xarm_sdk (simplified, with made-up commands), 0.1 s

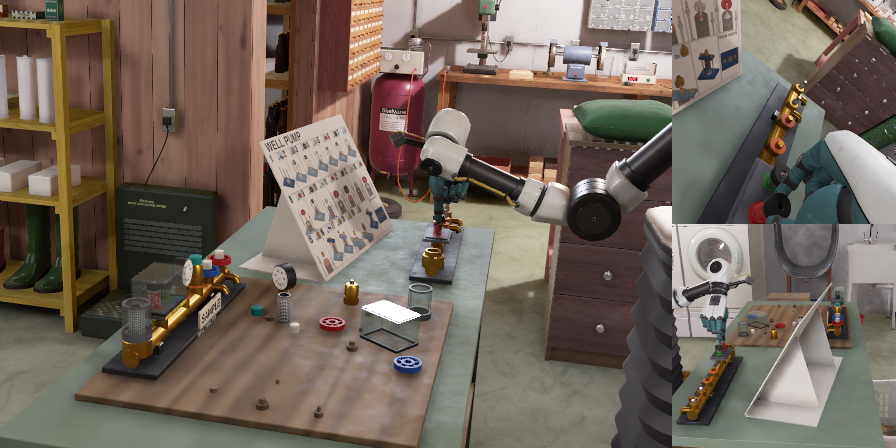R 501 -401 1002, 1 1 -100, -6 -100 -1, 6, tips 13 32 124, 16 61 125, 7 45 63, -10 42 57, -22 41 51. Base. Camera 418 1358 1482, 16 -95 -28, -98 -18 4
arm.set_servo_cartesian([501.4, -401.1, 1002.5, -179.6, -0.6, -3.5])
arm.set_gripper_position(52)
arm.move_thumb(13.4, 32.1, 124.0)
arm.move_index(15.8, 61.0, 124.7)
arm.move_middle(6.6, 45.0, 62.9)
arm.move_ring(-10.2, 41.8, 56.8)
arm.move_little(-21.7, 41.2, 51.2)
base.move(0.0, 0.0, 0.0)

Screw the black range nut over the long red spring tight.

arm.set_servo_cartesian([502.2, -400.0, 1002.5, -179.9, -0.1, -15.1])
arm.set_gripper_position(0)
arm.move_thumb(23.8, 70.3, 104.3)
arm.move_index(23.0, 27.0, 106.7)
arm.move_middle(6.6, 45.1, 62.7)
arm.move_ring(-10.5, 42.0, 56.6)
arm.move_little(-21.7, 42.1, 51.2)
base.move(-0.1, 0.1, 0.0)
